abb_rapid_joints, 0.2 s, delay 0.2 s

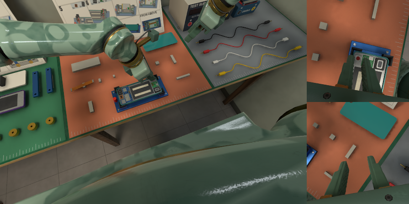R joints 111 72 -108 113 -105 65 -25, 506 -303 128, 30 31 -90, 73 -69 1, 35. L joints 100 6 -107 94 -107 56 -15, 433 -119 60, 0 -42 -91, -100 -1 0, 15. Torso joints 270. Base. Camera 150 -22 480, 38 -15 -91, -36 -93 0
T_ROB_R: MoveAbsJ [111.0,71.7,-108.3,112.7,-105.0,65.3,-25.2], vmax, fine, tool0;
T_ROB_R: g_MoveTo 35.4;
T_ROB_L: MoveAbsJ [99.5,5.5,-106.9,94.1,-107.0,56.4,-15.4], vmax, fine, tool0;
T_ROB_L: g_MoveTo 15.2;
Set_torso [270.3];
Set_base [0.0,0.0,0.0];

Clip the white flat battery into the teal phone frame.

T_ROB_R: MoveAbsJ [105.5,55.4,-105.8,100.0,-96.3,63.6,-42.0], vmax, fine, tool0;
T_ROB_R: g_MoveTo 47.4;
T_ROB_L: MoveAbsJ [103.5,20.9,-107.6,107.5,-111.9,57.0,-5.1], vmax, fine, tool0;
Set_base [0.0,-0.1,0.0];
